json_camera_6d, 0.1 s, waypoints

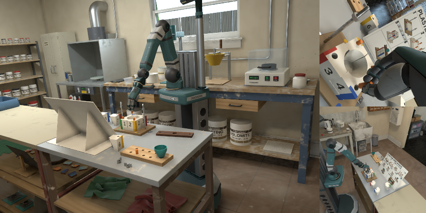R -175 13 1576, -17 92 36, -42 26 -87, 4, tips 15 37 125, 24 54 125, 7 56 126. Base. Camera 1346, -8 -96 -26
{"arm": {"position": [-0.175, 0.013, 1.576], "rotation": [0.894, 0.293, -0.340, -0.417, 0.264, -0.870], "gripper": 0.004, "thumb": [0.015, 0.037, 0.125], "index": [0.024, 0.054, 0.125], "middle": [0.007, 0.056, 0.126]}, "base": [0.000, 0.000, 0.000]}

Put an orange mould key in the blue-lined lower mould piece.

{"arm": {"position": [-0.176, 0.013, 1.578], "rotation": [0.895, 0.297, -0.334, -0.413, 0.268, -0.870], "gripper": 0.000, "thumb": [0.014, 0.042, 0.123], "index": [0.023, 0.052, 0.124], "middle": [0.006, 0.052, 0.123]}, "base": [0.000, 0.000, 0.000]}
